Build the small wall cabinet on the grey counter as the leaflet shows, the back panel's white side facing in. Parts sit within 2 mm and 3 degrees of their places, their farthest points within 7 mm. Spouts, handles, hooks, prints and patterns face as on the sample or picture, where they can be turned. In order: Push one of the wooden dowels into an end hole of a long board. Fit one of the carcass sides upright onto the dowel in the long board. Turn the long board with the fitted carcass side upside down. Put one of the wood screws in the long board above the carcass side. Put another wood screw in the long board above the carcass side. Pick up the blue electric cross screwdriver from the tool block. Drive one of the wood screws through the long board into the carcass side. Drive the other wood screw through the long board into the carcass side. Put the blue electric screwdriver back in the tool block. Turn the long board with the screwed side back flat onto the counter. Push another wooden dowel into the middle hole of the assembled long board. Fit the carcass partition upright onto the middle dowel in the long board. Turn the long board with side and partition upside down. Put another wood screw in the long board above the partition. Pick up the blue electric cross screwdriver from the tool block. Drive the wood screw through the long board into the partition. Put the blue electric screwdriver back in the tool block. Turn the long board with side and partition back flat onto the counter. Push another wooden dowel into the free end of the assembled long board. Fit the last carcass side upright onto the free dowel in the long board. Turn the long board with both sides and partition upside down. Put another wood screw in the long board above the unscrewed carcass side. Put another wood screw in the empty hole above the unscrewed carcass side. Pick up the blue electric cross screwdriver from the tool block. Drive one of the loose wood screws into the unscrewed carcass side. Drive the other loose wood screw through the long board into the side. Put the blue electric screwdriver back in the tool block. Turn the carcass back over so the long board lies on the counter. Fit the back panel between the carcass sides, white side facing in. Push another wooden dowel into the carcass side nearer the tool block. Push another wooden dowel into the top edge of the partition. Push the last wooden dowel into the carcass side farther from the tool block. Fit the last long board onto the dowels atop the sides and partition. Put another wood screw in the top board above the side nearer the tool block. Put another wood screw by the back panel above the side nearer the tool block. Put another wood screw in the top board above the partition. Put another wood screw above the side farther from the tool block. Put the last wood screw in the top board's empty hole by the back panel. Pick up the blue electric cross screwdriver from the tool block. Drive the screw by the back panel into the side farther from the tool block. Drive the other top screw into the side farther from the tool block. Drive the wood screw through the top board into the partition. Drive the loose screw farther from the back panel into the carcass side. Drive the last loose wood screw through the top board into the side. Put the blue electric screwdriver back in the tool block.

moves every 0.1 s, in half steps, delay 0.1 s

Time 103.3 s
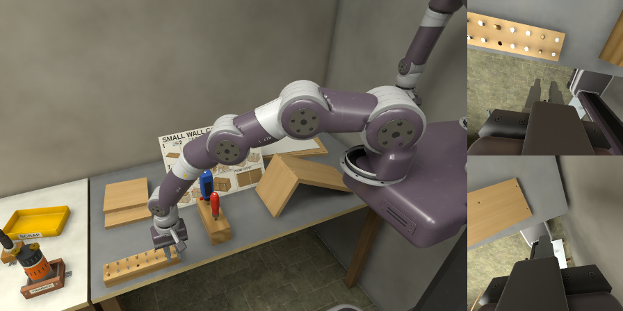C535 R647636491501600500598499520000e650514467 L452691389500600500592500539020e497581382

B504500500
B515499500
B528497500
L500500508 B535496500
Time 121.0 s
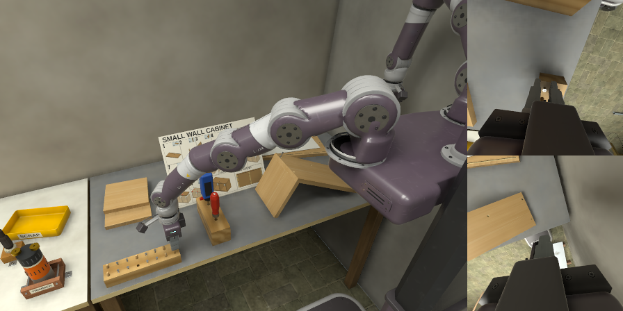C535 R642636505501600500598499520000e646514481 L447704410500600500539500408020e497600399

L504498499500500500480
hold
hold
hold
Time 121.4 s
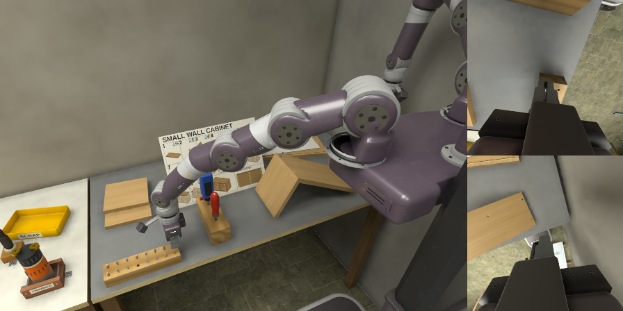C535 R642636505501600500598499520000e645514481 L447704410500600500539500408006e497600399

hold
hold
L502494500
L502488500
L502476500
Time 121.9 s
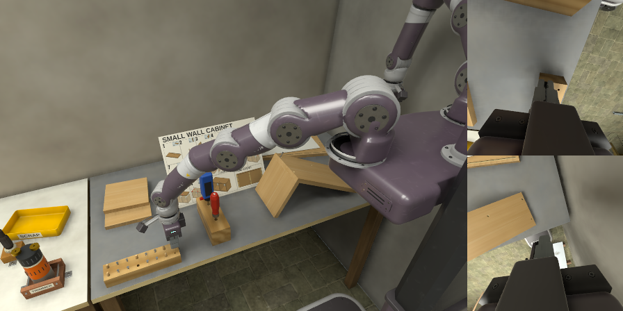C535 R642636505501600500598499520000e645514481 L447704410500600500539500408006e497599399

L502468500
L504462499
L504458499
L506450500500498500500
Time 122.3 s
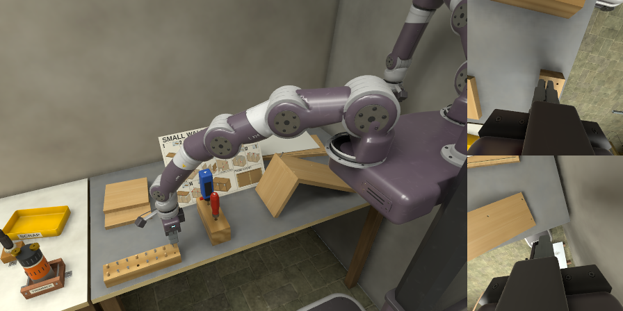C535 R642636505501600500598499520000e645514481 L447697410500600500539500408006e494590400

L513440503500494500500
L526424512499488502500
L542410520499480504500
L559402530498472507500
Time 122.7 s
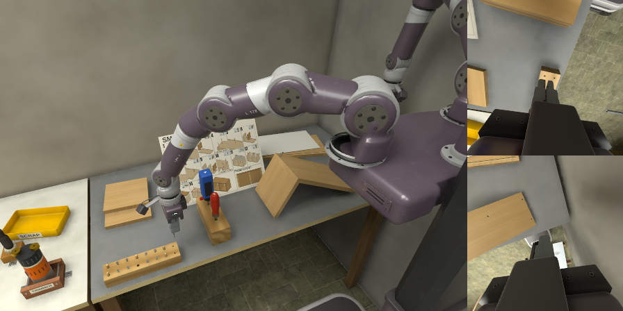C535 R642636505501600500598499520000e646514481 L450683412497600500545501411006e492572401

L571398538498466509500
L576398539498462509500
L578398538498462509500
L580398540501462510500
